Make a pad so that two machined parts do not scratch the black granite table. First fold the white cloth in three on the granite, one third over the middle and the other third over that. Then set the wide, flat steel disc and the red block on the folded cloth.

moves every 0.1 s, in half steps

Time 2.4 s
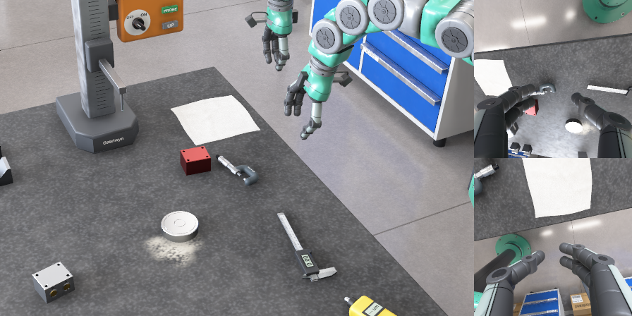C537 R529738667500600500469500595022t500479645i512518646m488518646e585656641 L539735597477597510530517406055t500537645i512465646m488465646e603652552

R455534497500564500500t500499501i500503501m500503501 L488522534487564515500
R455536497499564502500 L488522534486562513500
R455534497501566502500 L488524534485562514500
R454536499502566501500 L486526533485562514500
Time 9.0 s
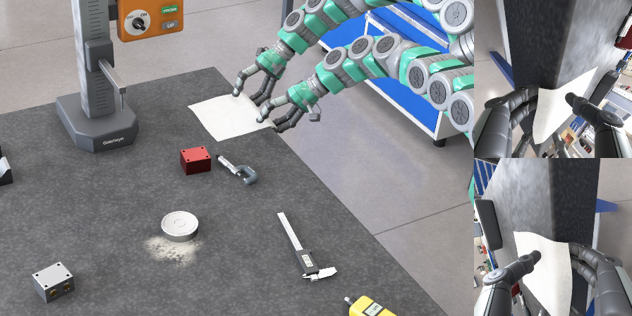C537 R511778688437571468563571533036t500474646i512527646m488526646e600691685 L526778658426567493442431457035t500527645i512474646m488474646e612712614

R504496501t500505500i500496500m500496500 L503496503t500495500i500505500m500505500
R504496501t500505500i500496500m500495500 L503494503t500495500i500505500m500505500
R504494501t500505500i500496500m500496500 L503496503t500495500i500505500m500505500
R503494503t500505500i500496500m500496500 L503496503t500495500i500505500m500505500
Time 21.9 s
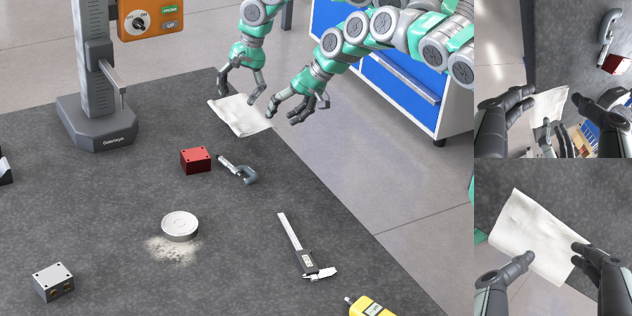C537 R507766673480597490412487546056t500463646i512536647m488536647e575677655 L533760640448585507423457453056t500537645i512464647m488464647e609681590

R500500500500500500500 L500500500500500500500
hold
hold
R501500502 L502502501
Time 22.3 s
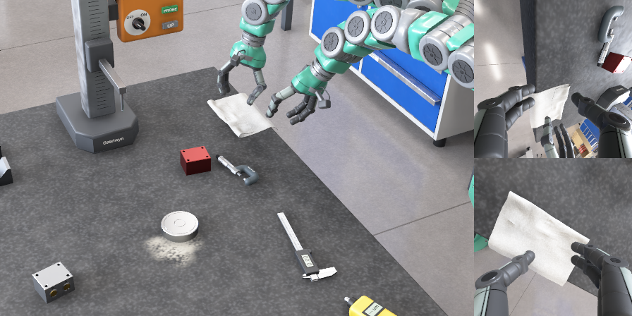C537 R507766672480597490412487546056t500463646i512536647m488536647e575677655 L534760640448585507423457453056t500537645i512464647m488464647e609681590

hold
R500500500
R503500503498510501500 L500500500
R504500507493524502500
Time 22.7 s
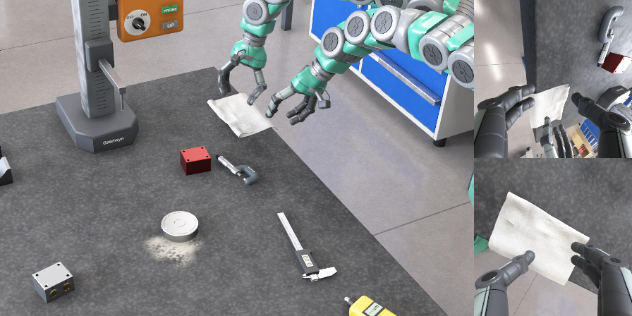C537 R507766673479597489415487551056t500463646i512536647m488536647e575677655 L533760640448585507423457453056t500537645i512464647m488464647e609681590

R504496514487542502500
R506494521480558503500
R508494523474568503500
R512496524470574504500
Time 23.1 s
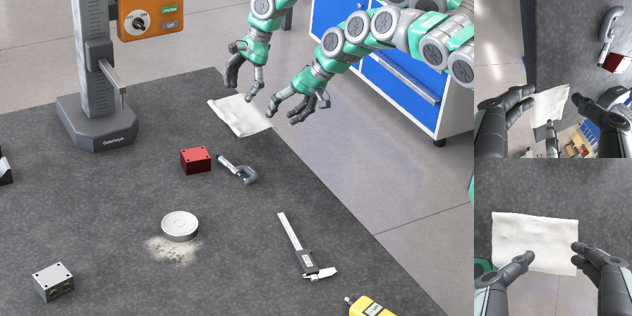C537 R508765677471595485446497584056t500463646i512536647m488536647e579675659 L534760640448585507423457453056t500537645i512464647m488464647e609681590

R512496522468574501500
R508494523468572501500
R508498521467572499500
R511500520463572498500
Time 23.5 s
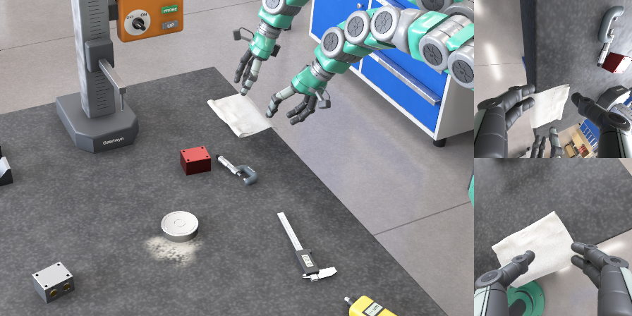C537 R510764682462590480498521598056t500463646i512536647m488536647e585674666 L534760640448585507423457453056t500537645i512464647m488464647e609681590

R513502520461570497500
R513502520459568496500
R515508519457568496500 L498508514499500504500
R518512518457568496500 L496518536495498511500
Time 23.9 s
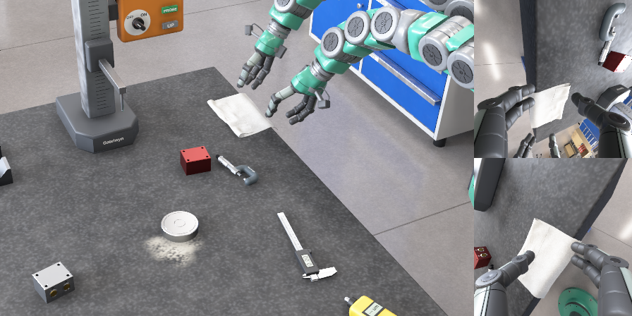C537 R513765686452584475545548575056t500463646i512536647m488536647e591674672 L533761642447584506424455453056t500537645i512464647m488464647e609681591

R518516511456562493500 L495528559491496518500
R514514510456558493500 L493532575489496524500
R512528510463546500500 L493546573490496526500
R512554508474524509500 L500566550490496528500
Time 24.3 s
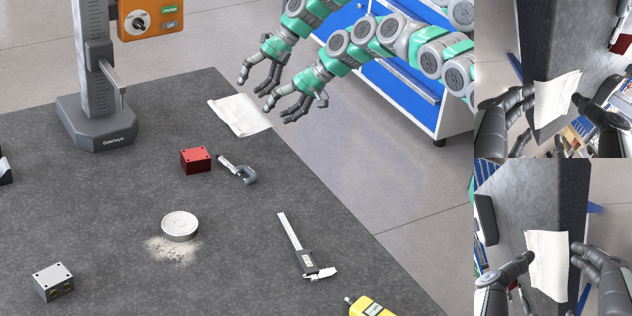C537 R516771688443577471568564536056t500463646i512536647m488536647e597678679 L531770656433575497434440455056t500537645i512464647m488464647e615698609

R504564501485506514500 L499570525491498524500
R487548494494500513500 L487558502493498517500
R477528487498500508500 L476532489497498510500
R473510484 L472512483
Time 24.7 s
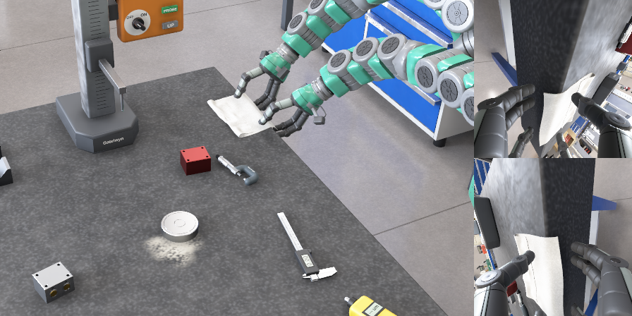C537 R513779687437571468563571532056t500463646i512536647m488536647e598688685 L529780657426567493442431457056t500537645i512464647m488464647e617711615

R478500489 L477502487499500502500
R489498495 L487498494
hold
R500500500
hold
R500498500t500505500i500495500m500495500 Lt500495500i500505500m500505500
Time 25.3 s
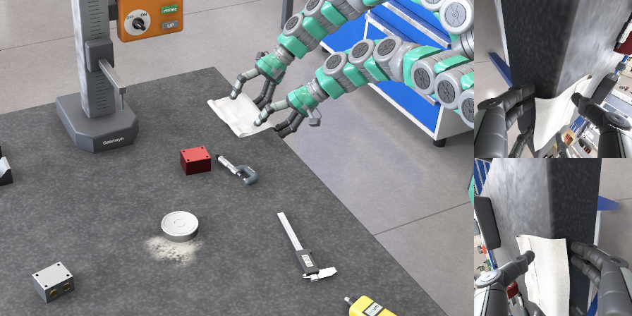C537 R511780685437571468563571532056t500463646i512536647m488536647e596689684 L526780655425566493442430457056t500537645i512464647m488464647e615711614

R502496501 L501498502
R504496501t500505500i500495500m500494500 L503496503t500495500i500505500m500505500
R503496503t500505500i500495500m500494500 L503496503t500495500i500505500m500505500
R503496503t500505500i500495500m500494500 L503496503t500495500i500506500m500505500
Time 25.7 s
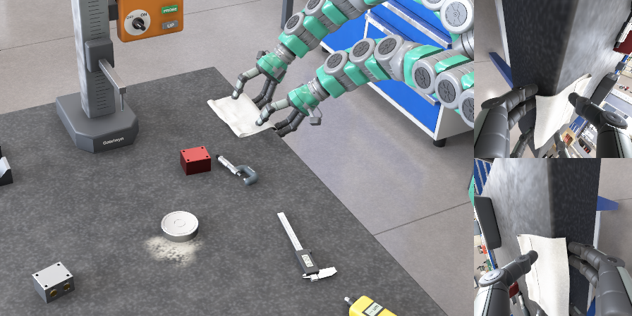C537 R511779686437571468563571532045t500468646i512531647m488530647e597688684 L526779656425566493442430457045t500532646i512469647m488469647e615711614

R504496501t500506500i500495500m500494500 L504496501t500495500i500506500m500505500
R504494501t500506500i500495500m500494500 L504496501t500495500i500506500m500505500
R504494501t500506500i500495500m500494500 L503496503t500495500i500506500m500505500
R504496501t500506500i500495500m500494500 L503494503t500495500i500506500m500505500
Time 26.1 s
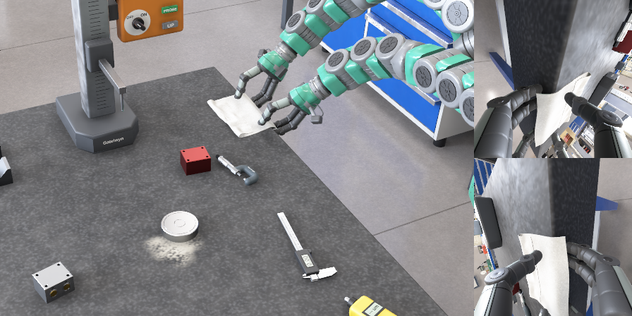C537 R512778686437571468563571532031t500476646i512525647m488523647e598687684 L527778656425566493442430457033t500526646i512476647m488475647e616711614

R504496501t500506500i500495500m500494500 L503494503t500495500i500506500m500505500
R503496503t500506500i500495500m500494500 L504496501t500495500i500506500m500505500
R503496503t500506500i500495500m500494500 L504496501t500495500i500506500m500505500
R504496501t500506500i500495500m500494500 L503496503t500495500i500506500m500505500
